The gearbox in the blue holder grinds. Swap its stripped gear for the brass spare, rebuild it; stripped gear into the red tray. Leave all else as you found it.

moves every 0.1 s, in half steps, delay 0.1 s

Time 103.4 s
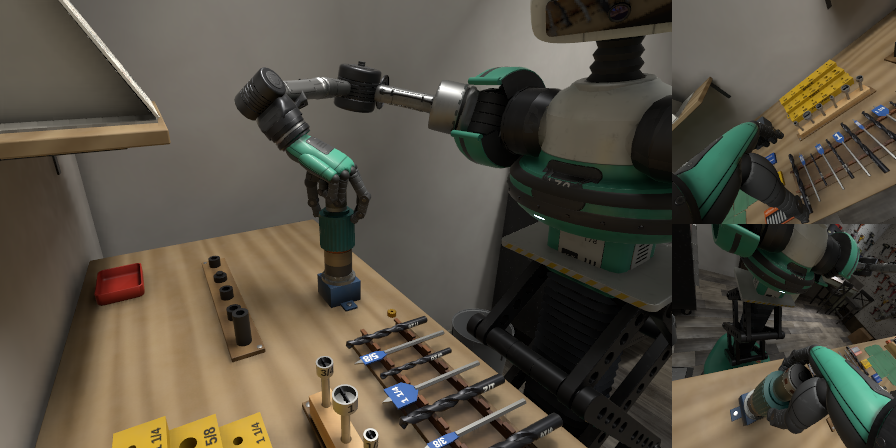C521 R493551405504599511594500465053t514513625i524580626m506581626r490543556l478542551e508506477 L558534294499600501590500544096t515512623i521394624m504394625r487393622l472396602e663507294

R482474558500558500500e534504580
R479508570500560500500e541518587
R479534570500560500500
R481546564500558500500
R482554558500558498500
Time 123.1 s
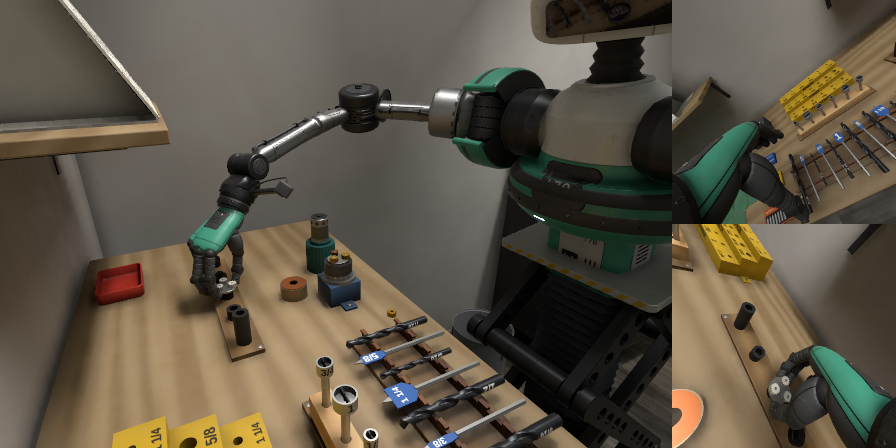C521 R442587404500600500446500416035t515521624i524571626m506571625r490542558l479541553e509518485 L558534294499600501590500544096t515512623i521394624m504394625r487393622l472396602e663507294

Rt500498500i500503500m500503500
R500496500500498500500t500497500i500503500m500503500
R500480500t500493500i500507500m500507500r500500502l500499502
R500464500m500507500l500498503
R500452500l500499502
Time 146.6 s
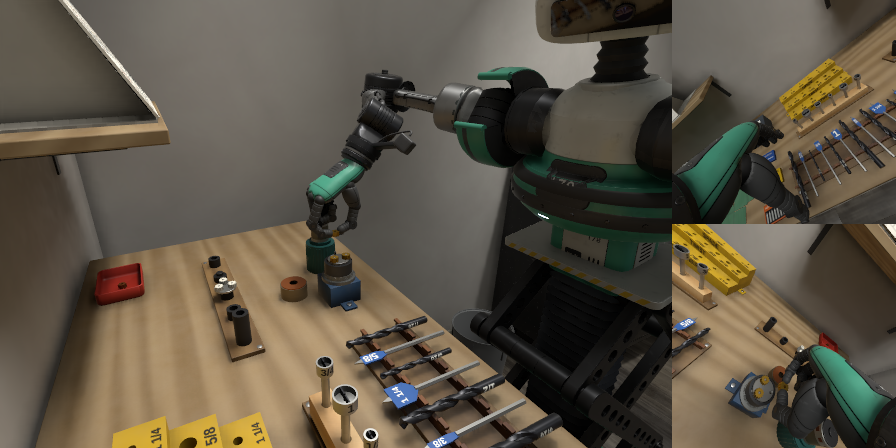C521 R492567409500600500410500456002t518534606i519558608m507544566r490541560l479540554e525512505 L561534295499600501590500544096t515512623i521394624m504394625r487393622l472396602e666507296

R500498500500500500500
hold
R500502500t499503499i500496498r500501499l500501499
R502510500
R502518500
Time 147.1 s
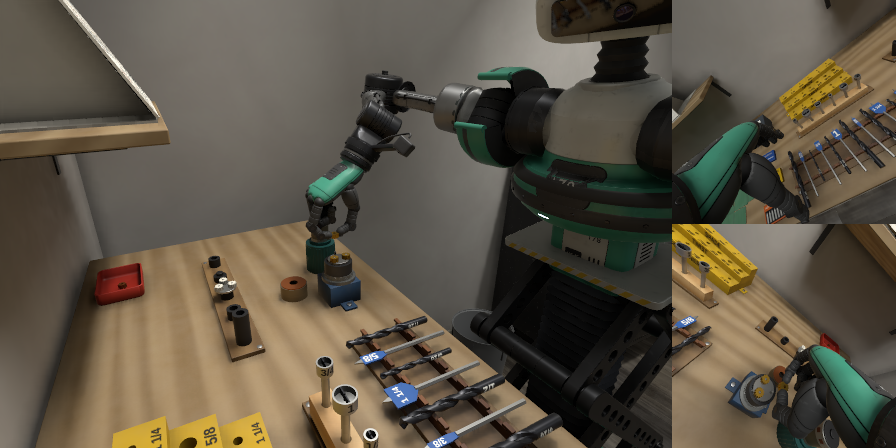C521 R492568409500600500411500455002t518534606i519558608m507544566r490541560l478540554e525512505 L561534295499600501590500544096t515512623i521394624m504394625r487393622l472396602e665507296

R500524500
R500524500
R500520500
R500514502
R500510502
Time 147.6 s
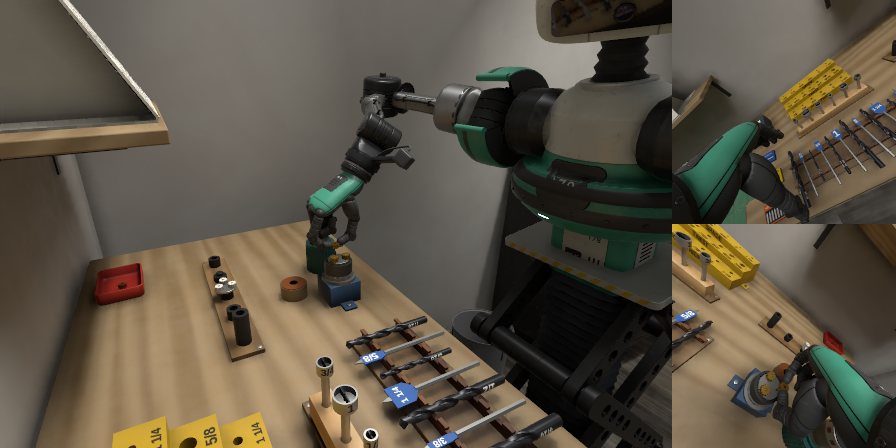C521 R492573409500600500411500455002t517534606i518558608m507544566r490542559l478541553e524513505 L561534295499600501590500544096t515512623i521394624m504394625r487393622l472396602e665507296

R500508500
R500510500
R500510500
hold
hold
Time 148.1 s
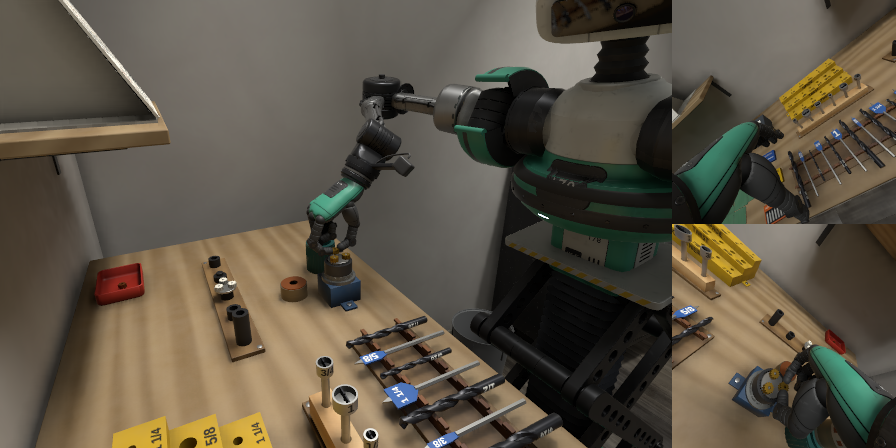C521 R492576409500600500411500455002t517534606i518558608m507544566r490542559l478541553e524514505 L561534295499600501590500544096t515512623i521394624m504394625r487393622l472396602e665507296

hold
hold
R500500500t500502499i500497498
R500500500500498500500t500501500i500499500
Rt500499500i500501500
R500498500500500500500t500498500i500501500
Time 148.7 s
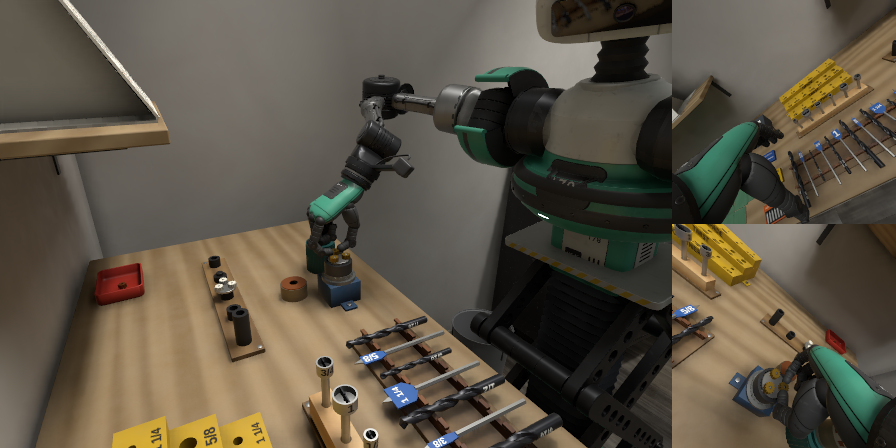C521 R492576409500600500411500455002t517534606i518558608m507544566r490542559l478541553e524514505 L561534295499600501590500544096t515512623i521394624m504394625r487393622l472396602e665507296

Rt500498500i500502500
Rt500497500i500502500
R500500500t500495500i499506499m500500501r500500501l500500501
R500498500t500497500i499505500m500500504r500500502l501498503
R500482500t500499500m500500506r500501503
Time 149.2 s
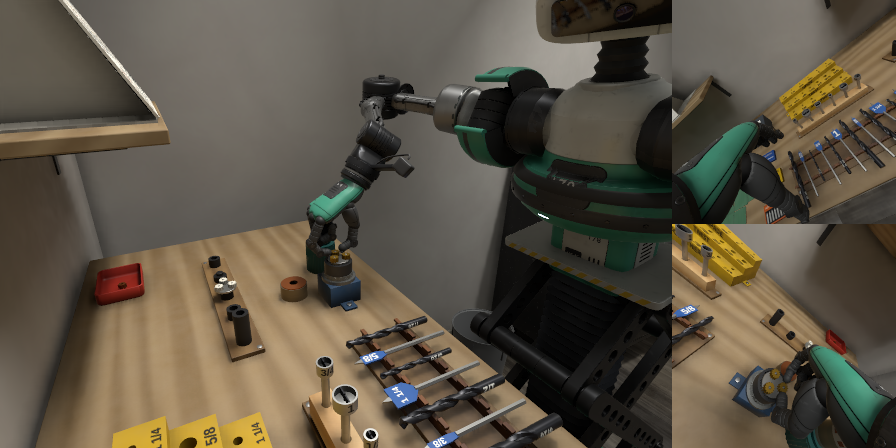C521 R492576409500600500411500455009t517529606i518562608m507544567r490542559l478541554e524514505 L561534295499600501590500544096t515512623i521394624m504394625r487393622l472396602e665507296

R500464500i500501500m500500505r500500503l500500503e506486502
R500454500m500500503l500500503e506482504
R502456502m500500502r500500502l500500502
R502470500r500500502
R500486500l500500501
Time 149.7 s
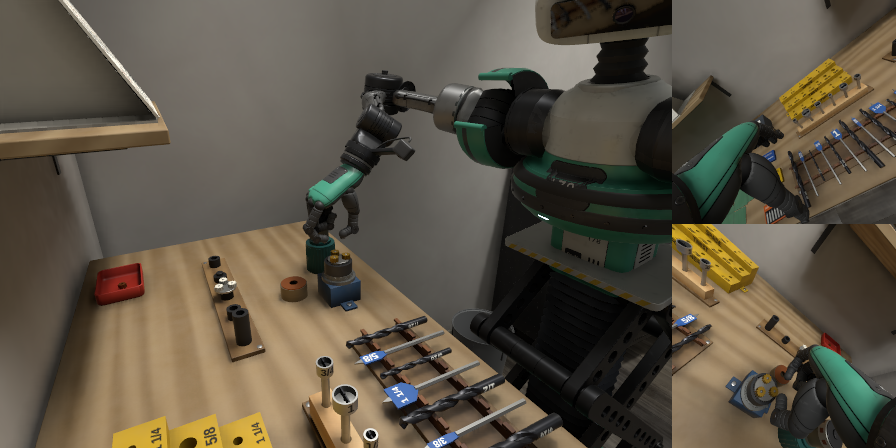C521 R492568409500600500411500455011t517528606i518565608m507544573r490542563l478539558e525511505 L561535295499600501590500544096t515512623i521394624m504394625r487393622l472396602e665508296

Rr500499501
Rr500499501
hold
Rt500499501i500501502m500500501
Rt501493509i499509511m499501512
Rt501479517i500524518m498513534
Rt500468515i503534513m499542546
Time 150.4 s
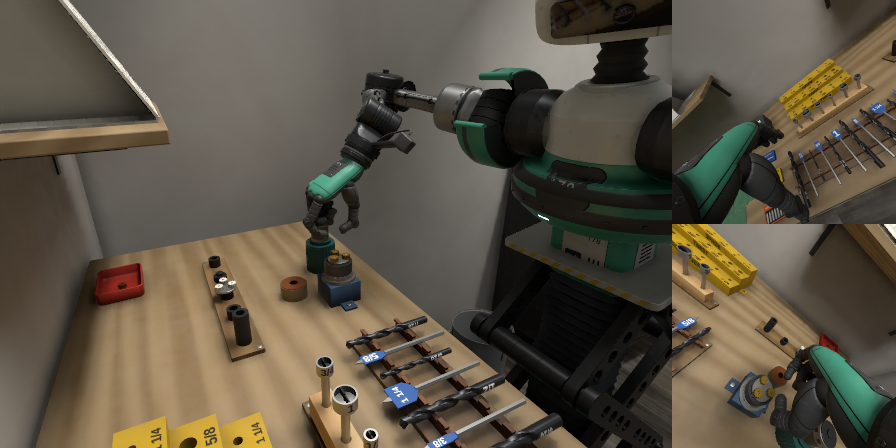C521 R492566409500600500411500455015t518526609i517568612m506543577r490541565l478539559e525511505 L561534295499600501590500544096t515512623i521394624m504394625r487393622l472396602e665507296

Rt498469507i506528504m501555536r500499501
Ri506514499m502544516
Rt498492498i504504499m501526502
hold
hold
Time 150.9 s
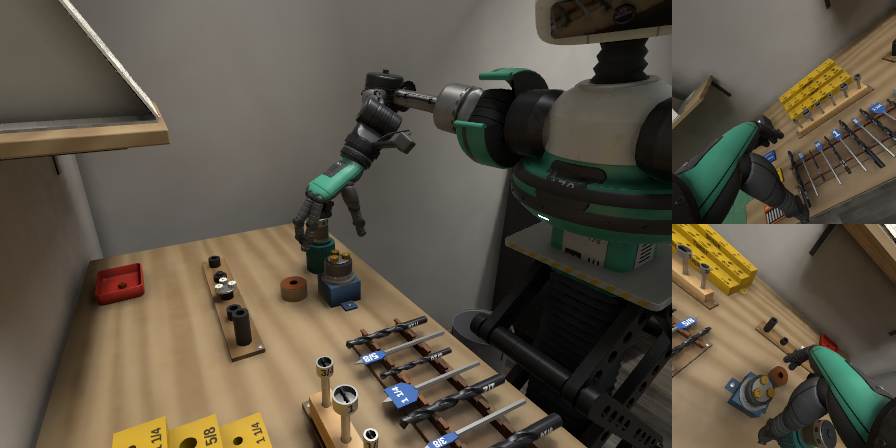C521 R492566409500600500411500455096t516489623i523605625m506601626r490540566l478539559e525511505 L561534295499600501590500544096t515512623i521394624m504394625r487393622l472396602e665507296

Rt499499500
hold
hold
R498486500t500509502i500496501m500496500
R490472499500498500500t500512501i500491501m500490500
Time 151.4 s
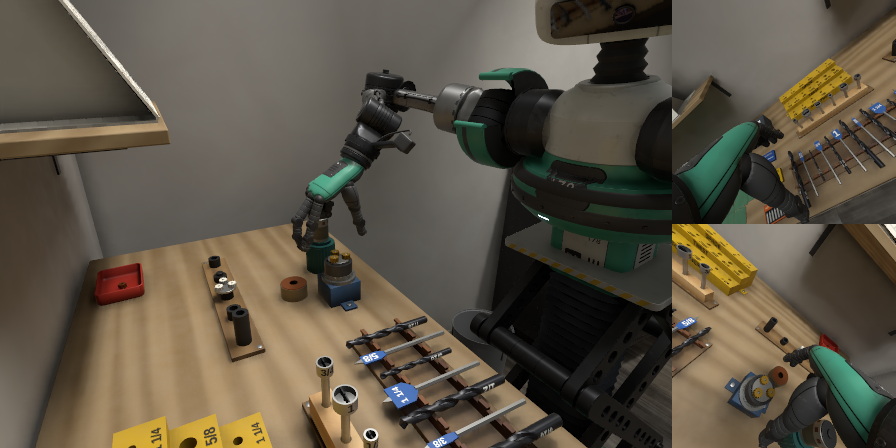C521 R492566409500600500411500455096t515488623i524606624m506606625r490540566l478539559e525511505 L561534295499600501590500544096t515512623i521394624m504394625r487393622l472396602e665507296

R462476497500490500500t500511501i500488501m500488500
R431490493500480500500t500511500i500489500m500488500
R409508491500476500500t500511500i500490500m500488500
R401518489498474500500t500511500i500490500m500488500e480496475
R399526490498472500500t500501500i500500499m500499500e478492472
